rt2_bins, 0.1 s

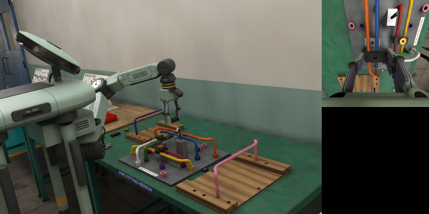R 637 -58 180, -1 1 -100, -100 1 1, 55. Base. Camera -290 -1213 652, 58 77 -27, 77 -62 -13

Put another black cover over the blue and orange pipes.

0 130 123 121 128 128 128 158 128 128 128
